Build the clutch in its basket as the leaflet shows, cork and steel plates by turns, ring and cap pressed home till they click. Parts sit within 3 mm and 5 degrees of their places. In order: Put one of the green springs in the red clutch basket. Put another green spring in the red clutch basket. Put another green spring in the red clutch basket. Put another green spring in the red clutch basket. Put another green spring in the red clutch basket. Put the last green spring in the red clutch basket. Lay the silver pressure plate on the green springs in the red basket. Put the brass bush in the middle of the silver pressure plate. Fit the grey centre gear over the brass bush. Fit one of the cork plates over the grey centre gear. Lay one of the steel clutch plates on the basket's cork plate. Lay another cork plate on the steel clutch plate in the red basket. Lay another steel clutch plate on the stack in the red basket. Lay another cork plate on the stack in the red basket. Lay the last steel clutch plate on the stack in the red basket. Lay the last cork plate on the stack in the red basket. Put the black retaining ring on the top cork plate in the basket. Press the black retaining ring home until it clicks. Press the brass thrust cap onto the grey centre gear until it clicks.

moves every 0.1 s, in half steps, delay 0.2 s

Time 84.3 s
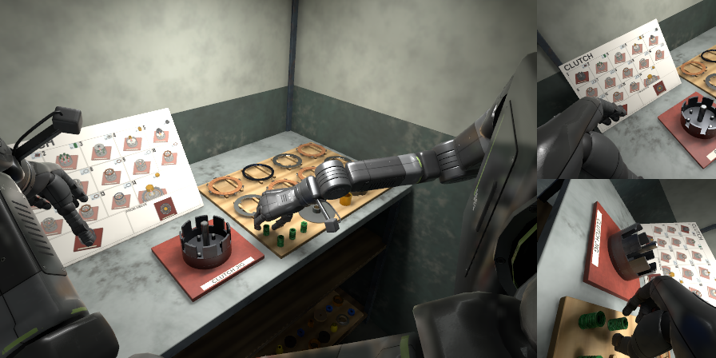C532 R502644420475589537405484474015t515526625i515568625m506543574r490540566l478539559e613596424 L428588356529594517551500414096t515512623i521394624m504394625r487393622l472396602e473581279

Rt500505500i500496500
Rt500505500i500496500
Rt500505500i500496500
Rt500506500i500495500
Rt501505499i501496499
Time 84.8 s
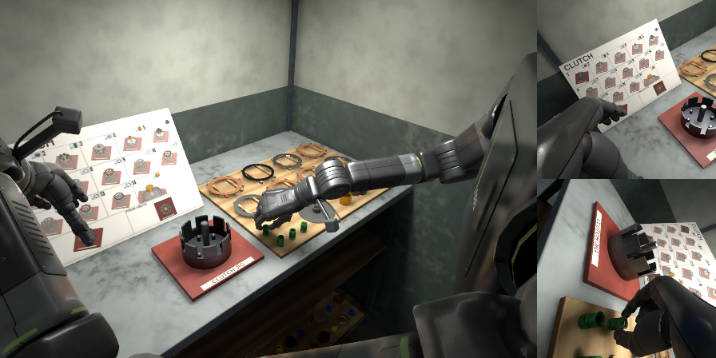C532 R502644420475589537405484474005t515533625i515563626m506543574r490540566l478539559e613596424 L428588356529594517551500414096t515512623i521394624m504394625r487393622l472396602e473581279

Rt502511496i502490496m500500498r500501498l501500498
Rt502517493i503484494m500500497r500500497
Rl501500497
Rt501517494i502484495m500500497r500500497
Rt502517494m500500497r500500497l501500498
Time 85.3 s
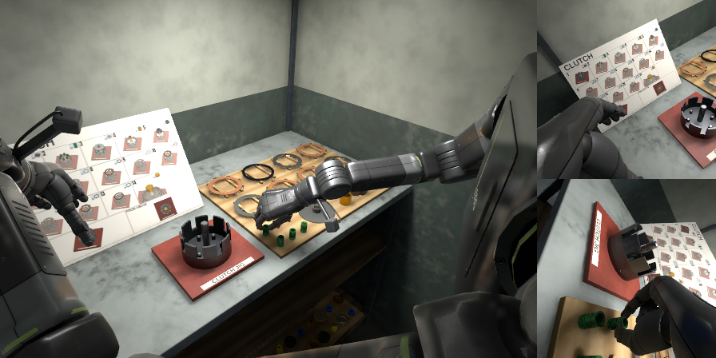C532 R502644420475589537405484474002t515535625i516561625m506543573r490541564l479539558e613596424 L428588356529594517551500414096t515512623i521394624m504394625r487393622l472396602e473581279

Ri502483494m500500497l500500498
Rm500500497r500500497l500500498
hold
R500488498m500500497r500501497l500501498
R500472498500498502500
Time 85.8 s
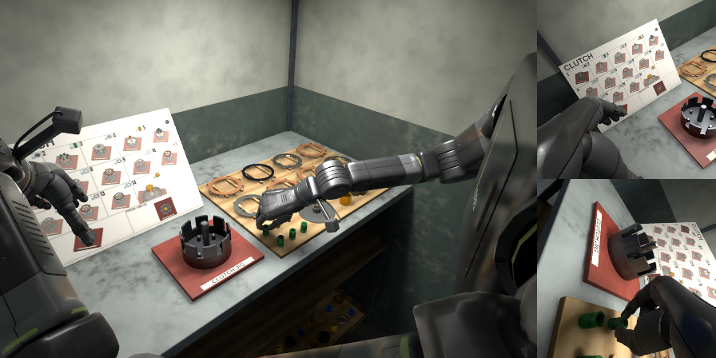C532 R502644420475589537405484474002t515536624i515561625m506544568r490540560l479540554e613596424 L428588356529594517551500414096t515512623i521394624m504394625r487393622l472396602e473581279

R493458496500492502500m500500497r500501498l500501498
R481454490500484500500
R465448484500474500500
R454442480500466500500m500501498r499501499l500501499
R450438479500460500500
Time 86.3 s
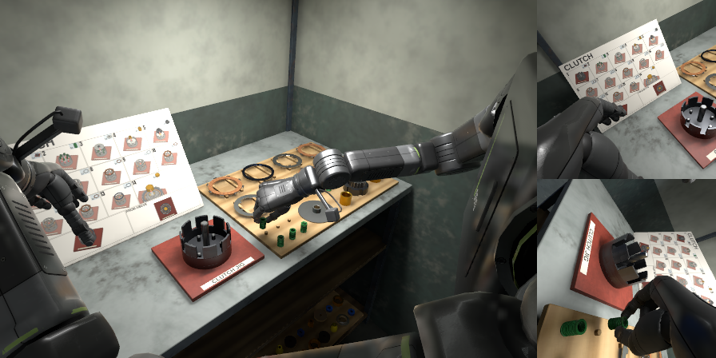C532 R499637418472589535407484467002t515536624i515561625m506544564r490541557l478541552e612593427 L428588356529594517551500414096t515512623i521394624m504394625r487393622l472396602e473581279

R447440477500458500500
R447450477500458500500r500501499
R447458477500460500500
R447468477498460500500
R447478476498460500500
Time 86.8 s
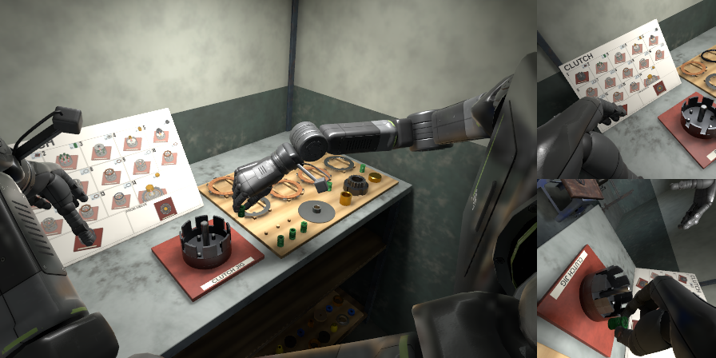C532 R486624413462589525424485437002t515536624i515561625m507545562r490542556l478542551e598583435 L428588356529594517551500414096t515512623i521394624m504394625r487393622l472396602e473581279

R447486476500458500500
R447492477500458500500
R445496478500458500500
R445498476500458500500
R447496477500460500500
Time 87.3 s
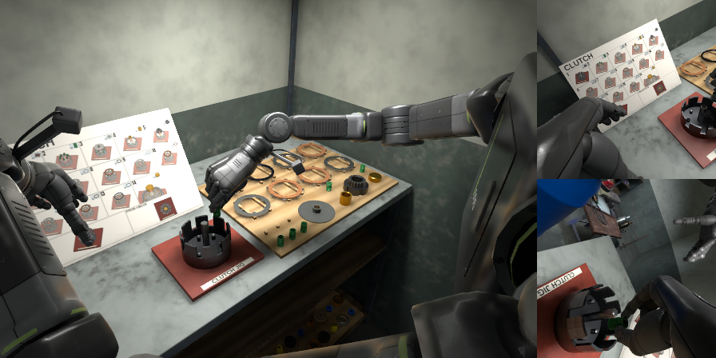C532 R472620407456589509450484415002t515536624i515561625m507545562r490542556l478542551e581580435 L428588356529594517551500414096t515512623i521394624m504394625r487393622l472396602e473581279

R450496479500462500500
R459496483500468502500
R470498485500476502500
R484498492500486500500
hold
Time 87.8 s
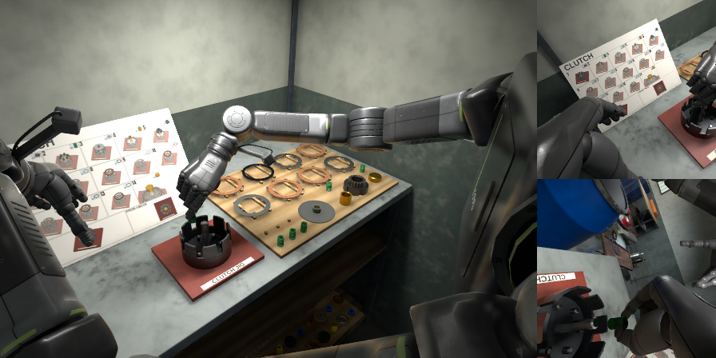C532 R459620402455589495480484403002t515536624i515561625m507545562r490542556l478542551e560579426 L428588356529594517551500414096t515512623i521394624m504394625r487393622l472396602e473581279

hold
hold
hold
hold
hold
hold
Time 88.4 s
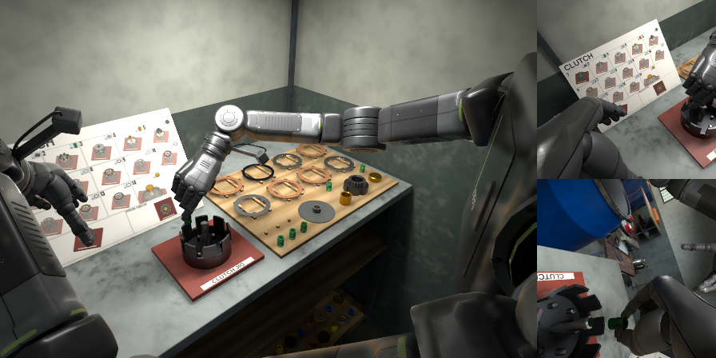C532 R457620401456589493484484403002t515536624i515561625m507545562r490542556l478542551e556578424 L428588356529594517551500414096t515512623i521394624m504394625r487393622l472396602e473581279

R504506501501500506500
R505518503500500510500
R507538503501500514500
R505554503499500515500
R504566501500500510500
R502562500
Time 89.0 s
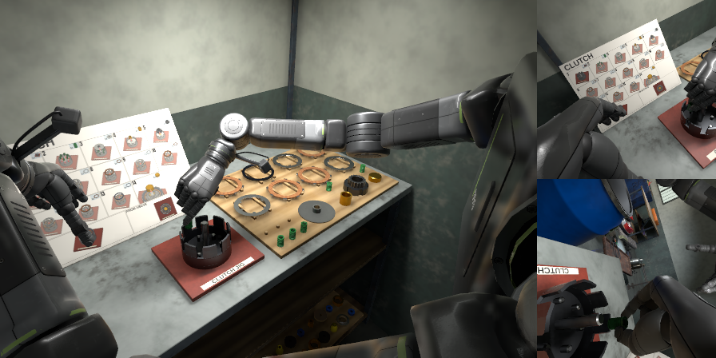C532 R458625402450586493485484403002t515536624i515561625m507545562r490542556l478542551e558581423 L428588356529594518551500414096t515512623i521394624m504394625r487393622l472396602e473581279

R501548498500500502500
R501536498
R504528499
R502522500
R502512500t501517494r500501500
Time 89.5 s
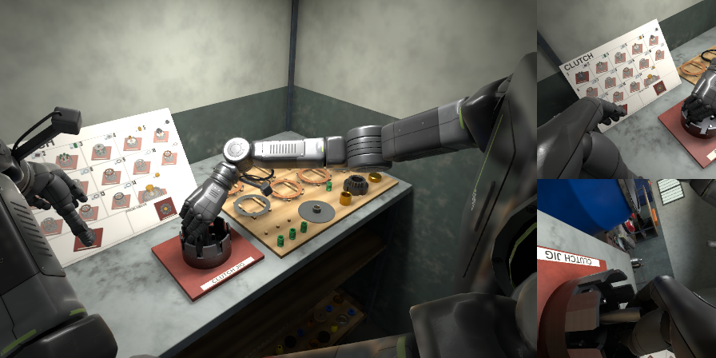C532 R458638402447584493486483403002t515536624i515561625m507545562r490542556l478542551e559588419 L428588356529594518551500414096t515512623i521394624m504394625r487393622l472396602e473581279

hold
hold
hold
Rt500508497i501491497
Rt501500500i500499500
Rt500499500i500501500
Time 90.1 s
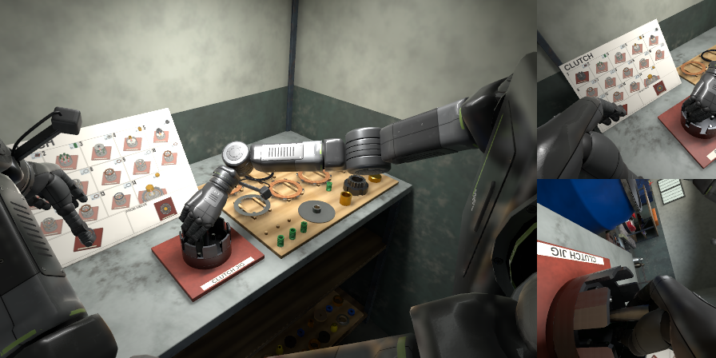C532 R457640402447585493485483403002t515536624i515561625m506545562r490543556l478542551e558588418 L428588356529594518551500414096t515512623i521394624m504394625r487393622l472396602e473581279

Rt500499500i500502500
Rt500498500i500502500
Rt500498500i500502500
Rt500497500i500503500
Ri500501500
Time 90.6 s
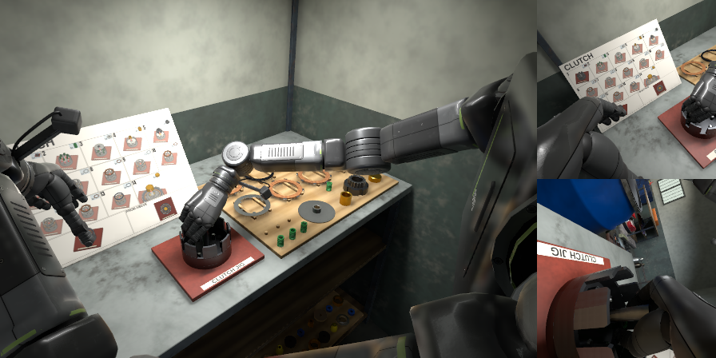C532 R457640402447585493485483403007t515533625i515564625m506545562r490543556l478542551e558588417 L428588356529594518551500414096t515512623i521394624m504394625r487393622l472396602e473581279

Ri500499500
hold
R506494499
R506480499
R504460499e508486519
R502440500m500500499e510478524 L502496500
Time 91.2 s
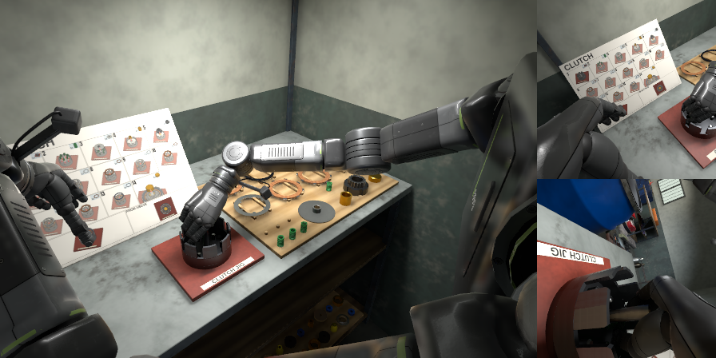C532 R458640402447585493485483403009t515530625i515565626m506545562r490543556l478542551e558588418 L428588356529594518551500414096t515512623i521394624m504394625r487393622l472396602e473581279

R506426501500502500500t500498500m500499503r500499502l500499501e515476529
R515422501500506498500i500501500m500499507r500498506l500500503e524476533
R530436503501514496500t500495500i500504500m500499506r500499504l500499504
R546462504501522494500m500500508r500497504
R559484507500530492500r500498504l501498505
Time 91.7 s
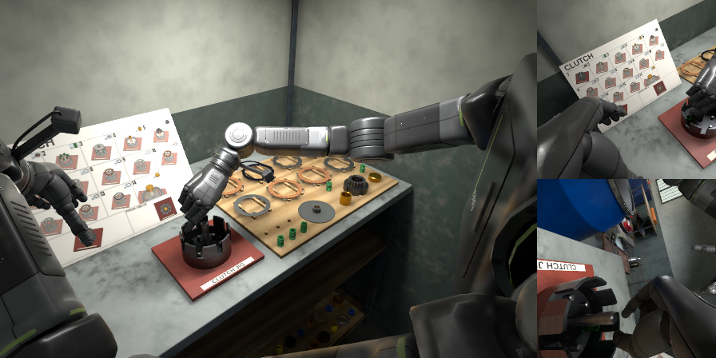C532 R459626402447585494484483403010t515529625i515565626m506543565r490542558l478541552e562584424 L428588356529594518551500414096t515512623i521394624m504394625r487393622l472396602e473581279

R567494507500534492500m500500505
R570498508500536492500
R574500507502536489500r500501502l500500502
R571502506500536490500
R571506506500536490500
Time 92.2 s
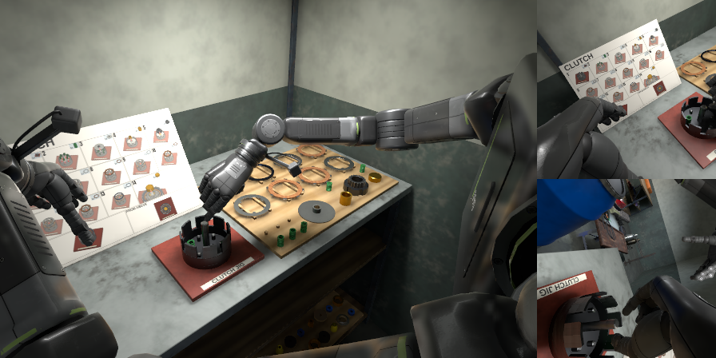C532 R473621404453588508459486410015t515525624i515569626m507543573r490539564l479539558e580581434 L428588356529594518551500414096t515512623i521394624m504394625r487393622l472396602e473581279

R571512506500538490500
R570516508502538489500
R570522508502538489500
R570528508502538489500
R567532507500536490500
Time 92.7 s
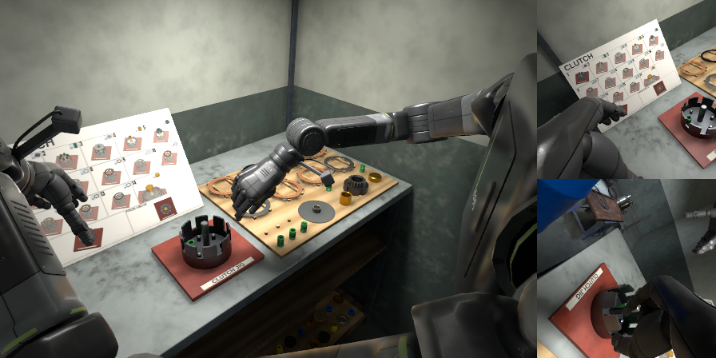C532 R490623406464591520434490426016t515525625i515569626m507543574r490540566l478539560e597579438 L428588356529594517551500414096t515512623i521394624m504394625r487393622l472396602e473581279

R563532508500534490500
R553528506502528491500
R540520503503520493500
R523512501501512496500
hold
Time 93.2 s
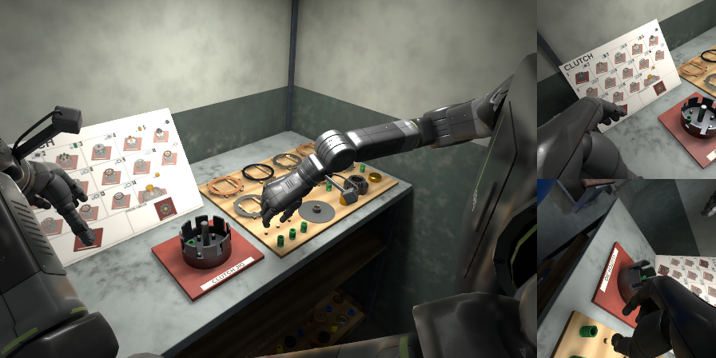C532 R508632409481594530413498451016t515525625i515569626m507543574r490540566l478539560e610580436 L428588356529594517551500414096t515512623i521394624m504394625r487393622l472396602e473581279

hold
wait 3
R501498498
hold
hold
R501510498
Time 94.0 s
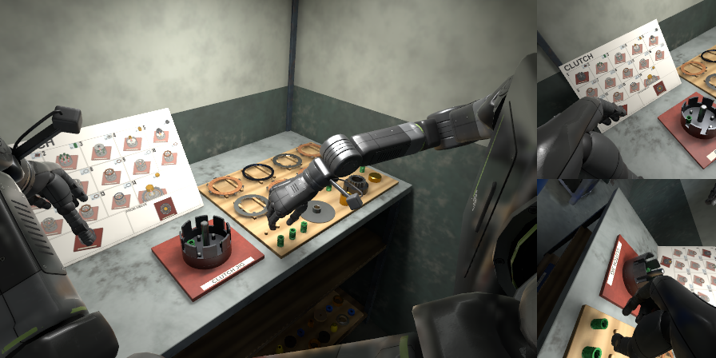C532 R511634410485594531410500456016t515525625i515569626m507543574r490540566l478539560e611581436 L428588356529594517551500414096t515512623i521394624m504394625r487393622l472396602e473581279

R501522496
R501534496
R501538498
R501534498
R501526498
R501514498
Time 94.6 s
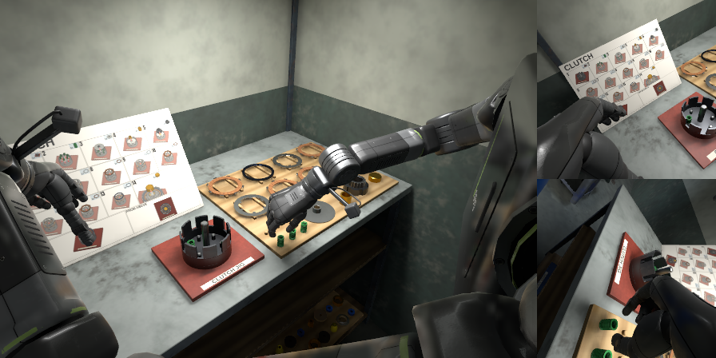C532 R511640409485594531410500456016t515525625i515569626m507543574r490540566l478539560e611583434 L428588356529594517551500414096t515512623i521394624m504394625r487393622l472396602e473581279

hold
hold
Rt500503500i500497500
Rt500506500i500495500
Ri500495500
Rt500505500i500494500
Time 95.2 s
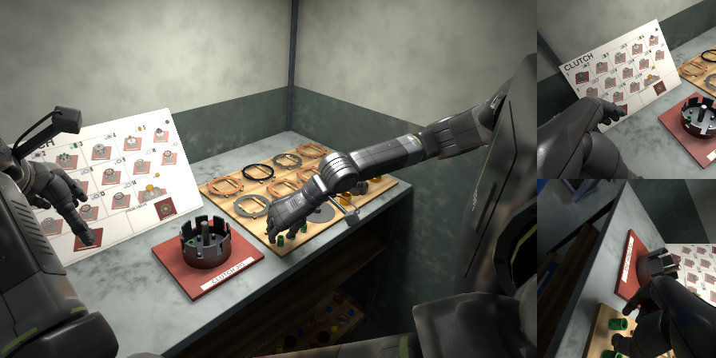C532 R511644409485594531410500456015t515525625i515568626m507543574r490540566l478539560e611585433 L428588356529594517551500414096t515512623i521394624m504394625r487393622l472396602e473581279

Rt500504500i500494500
Rt500504500i501494500
Rt500502500i500498500
Rt500506498i501493498l501500499
Rt501513495i502487495m500500497r500500497l501500497
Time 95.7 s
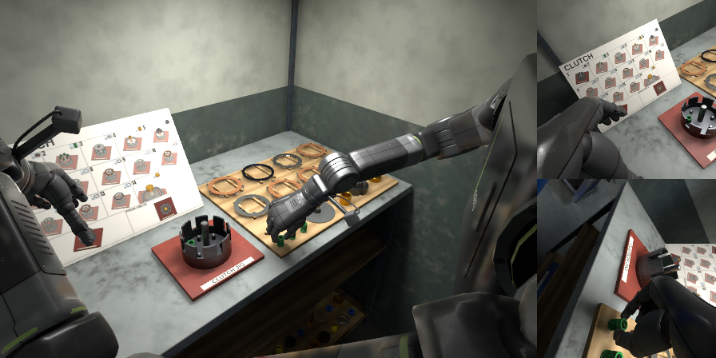C532 R511644409485594531410500456005t515532625i516561626m507543574r490540566l478539560e611585433 L428588356529594517551500414096t515512623i521394624m504394625r487393622l472396602e473581279

Rt502518494i503482493
Rm500500497r500500497
Rm500500497r500500497l500500498
Rm500500497l501500498
Rm500500497r500500497l501501498
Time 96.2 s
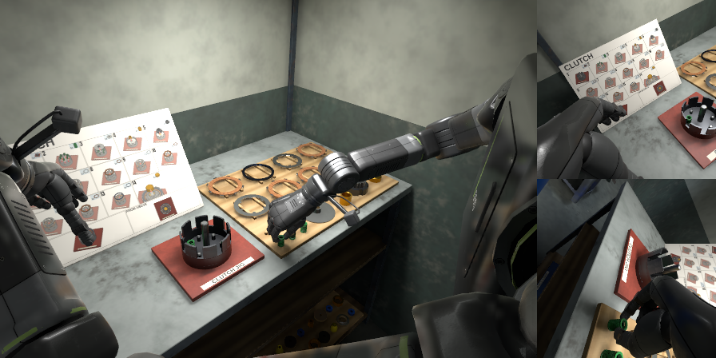C532 R511644409485594531410500456003t515533624i516559625m507543571r490540563l479539557e611585433 L428588356529594517551500414096t515512623i521394624m504394625r487393622l472396602e473581279

Rt502517494m500500497r500500497l500501498
hold
R500490498m500500497r500501497l500500498
R500474498
R487456499m500500497l500501498
R469444499500498500500
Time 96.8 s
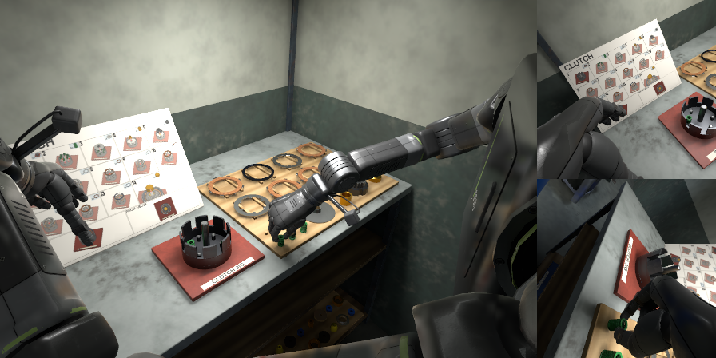C532 R511643409485594531410500456003t515534624i516559625m507544566r490541558l479540553e611585433 L428588356529594517551500414096t515512623i521394624m504394625r487393622l472396602e473581279

R446434498m500501498r499501499
R428426499500496500500
R415426497500496500500
R404436496500496500500m500501500r500502499
R396450496500494500500
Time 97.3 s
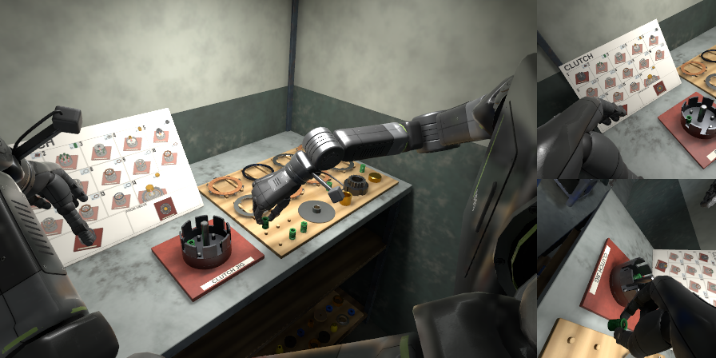C532 R499628409484594531411500454003t515534624i516559625m507545563r490542556l478541552e602583435 L428588356529594517551500414096t515512623i521394624m504394625r487393622l472396602e473581279

R392468497500494500500
R390482497500494500500
R395492498500496502500
R411496498500496502500
R436498499
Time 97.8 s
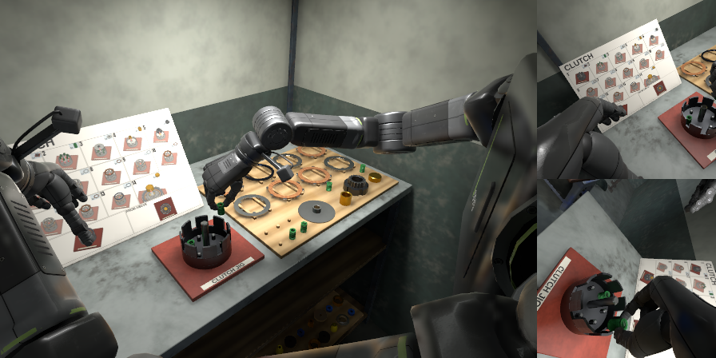C532 R472619409484594529413500450003t515534624i516559625m507545563r490543556l478541551e576583431 L428588356529594517551500414096t515512623i521394624m504394625r487393622l472396602e473581279

R465498498500498502500
R487498499
hold
hold
hold
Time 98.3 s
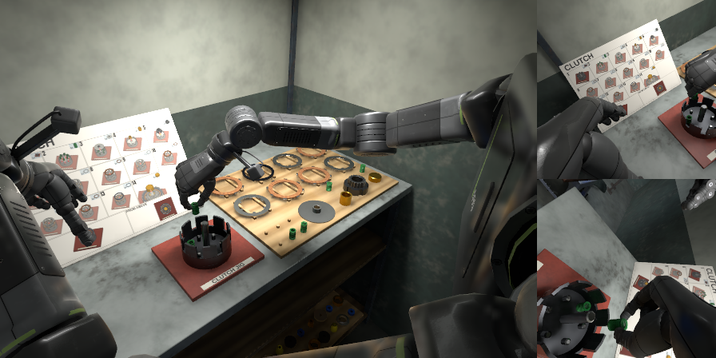C532 R460619409482594529414500448003t515534624i516559625m507545563r490543556l478541551e563582426 L428588356529594518551500414096t515512623i521394624m504394625r487393622l472396602e473581279

hold
hold
R502498501
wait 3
R502512500500500502500
R502532500501500504500e507508496
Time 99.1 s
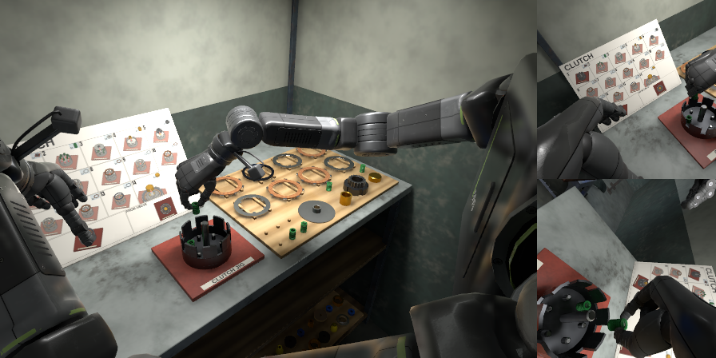C532 R460619409482594529414500448003t515534624i516559625m507545563r490543556l478541551e563582426 L428588356529594518551500414096t515512623i521394624m504394625r487393622l472396602e473581279

R504558499
R504572499
R503572497
R500552500500500502500
R502536500
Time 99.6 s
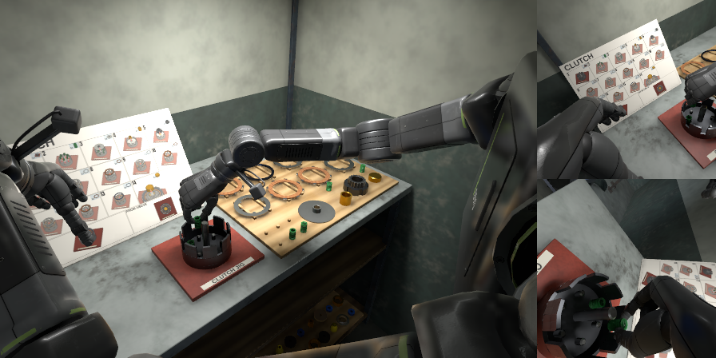C532 R460630409481594529414499448003t515534624i516559625m507545563r490543556l478541551e565585425 L428588356529594518551500414096t515512623i521394624m504394625r487393622l472396602e473581279

R504528499
R501514498
hold
hold
hold
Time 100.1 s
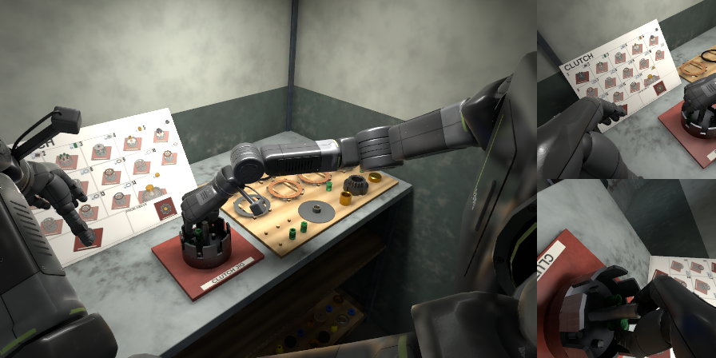C532 R460640409480593530414498448003t515534624i516559625m507545563r490543556l478541551e566589422 L428588356529594518551500414096t515512623i521394624m504394625r487393622l472396602e473581279

Rt501509497i501492497
Rt501500500i500499500
Rt500499500i500501500
Rt500498500i500501500
Rt500498500i500502500
Rt500498500i500503500
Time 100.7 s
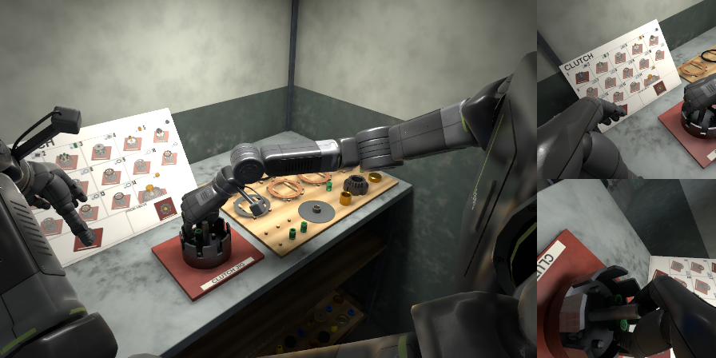C532 R460640409480593530414498448006t516532624i516561626m507545563r490543556l478541551e566589422 L428588356529594518551500414096t515512623i521394624m504394625r487393622l472396602e473581279

Rt500497500i500503500
Rt500498500i500503500m500498503r500498504l500499502
R502498500m500499503r500499503l501497503
Rm500499507r500498507l500498505
R502490500r500500504
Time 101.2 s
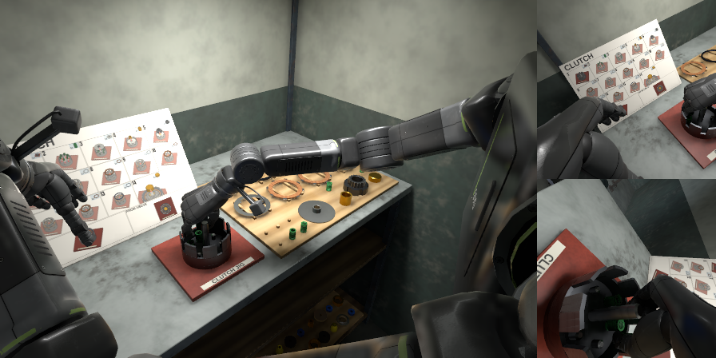C532 R460639409480593530414498448011t515529624i516565626m507544564r490542558l478541552e566589422 L428588356529594518551500414096t515512623i521394624m504394625r487393622l472396602e473581279

R502476500r500500504l500500503
R502456500m499500502r500500502
R502440500m499500502r500500502l501500502
R508430500r500500502
R521430503498504499500m500500502r500500502l501500502
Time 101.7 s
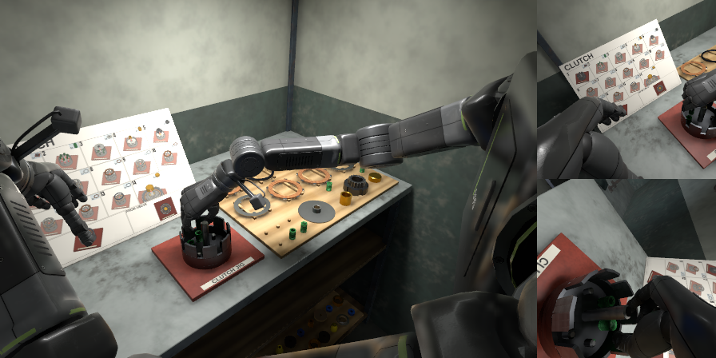C532 R460634409480593530414498448011t515528624i516565626m506544571r490541563l478539557e566588423 L428588356529594518551500414096t515512623i521394624m504394625r487393622l472396602e473581279

R545442506495508497500t499497500i499503500m500500502r500499501l500500501
R574468509493512496500m500500502r500499501
R598490514491516496500t500497500m500500502
R608500515488518495500
R608506515488518495500
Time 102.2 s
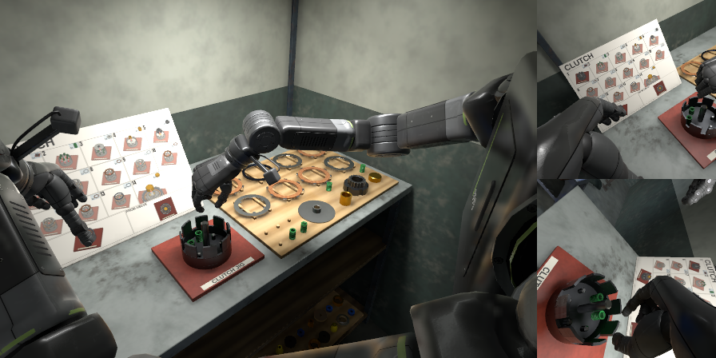C532 R471621410483595528411498454015t515526624i515568626m506544573r490541566l479539559e572584429 L428588356529594518551500414096t515512623i521394624m504394625r487393622l472396602e473581279

R608514515488518493500
R607524516488518495500
R606532514490518494500
R602536513490518494500e593472513
R593536513490516494500
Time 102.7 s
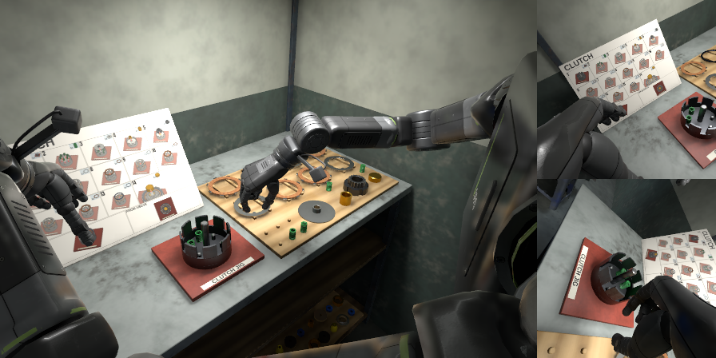C532 R498625414491598520405498469016t515525624i515568626m506543574r490540566l478539559e597583435 L428588356529594518551500414096t515512623i521394624m504394625r487393622l472396602e473581279

R577532511493514496500
R557524507495510495500
R531514503
R514504499498502499500
hold
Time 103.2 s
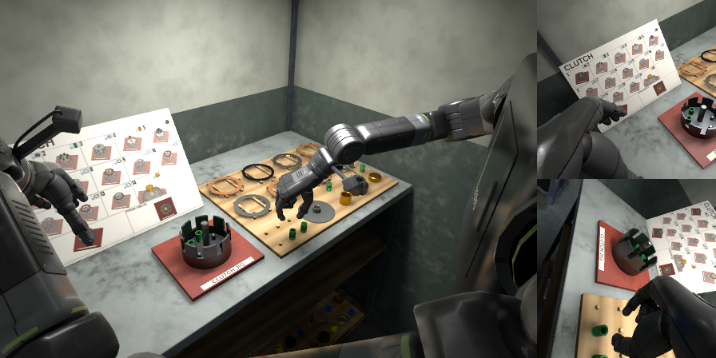C532 R518633417497599514402500480016t515525624i515568626m506543574r490540566l478539559e617576437 L428588356529594517551500414096t515512623i521394624m504394625r487393622l472396602e473581279

hold
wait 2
R500510498
R500522498
R501536498
R501538498
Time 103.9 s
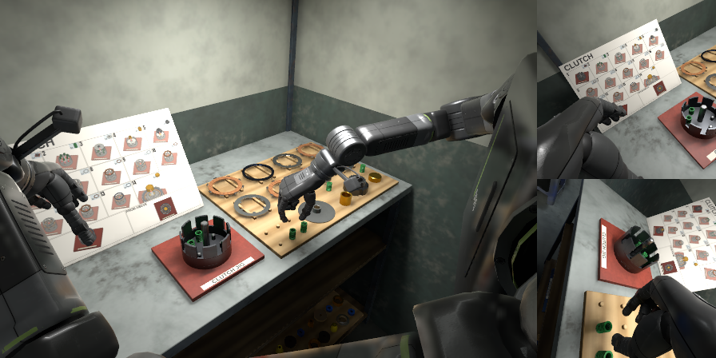C532 R519635417497599514402500481016t515525624i515568626m506543574r490540566l478539559e618575437 L428588356529594517551500414096t515512623i521394624m504394625r487393622l472396602e473581279

R501534498
R500526498
hold
R501504498
R501498498
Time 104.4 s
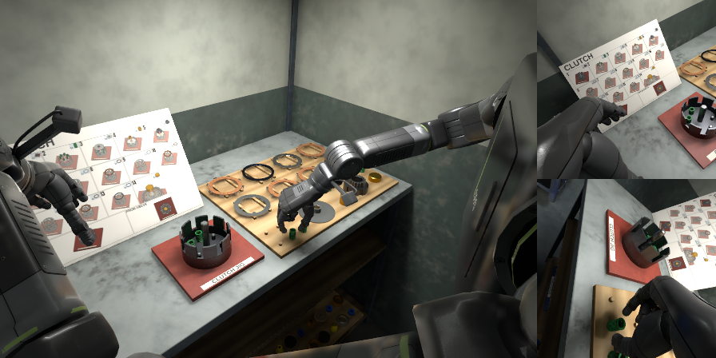C532 R518644417497599514402500481016t515525624i515568626m506543574r490540566l478539559e617579435 L428588356529594517551500414096t515512623i521394624m504394625r487393622l472396602e473581279

Rt500506500i500493500
hold
Ri501493500
Rt500504500i501493500
Rt500504500i501493500
Rt500502500i500498499
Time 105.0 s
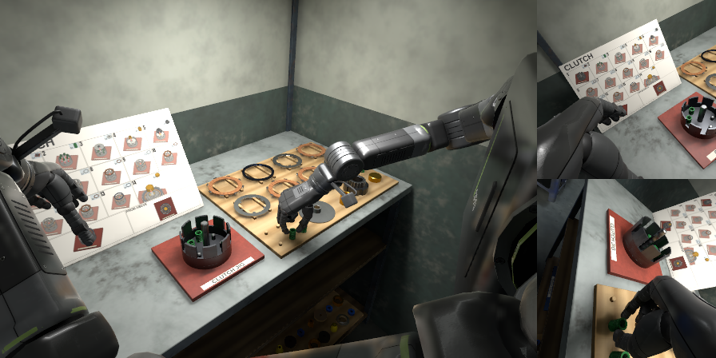C532 R518644417497599514402500481007t515531624i516562626m506543574r490540566l478539559e617580435 L428588356529594517551500414096t515512623i521394624m504394625r487393622l472396602e473581279

Rt500506498i501492497m500500499r500500499
Rt501513496i502487495m500500497r500500497l501500498
Rt502518494i503482493
Rm500500497r500500497l501501497
Rt501515495i502485495m500500497r500500497
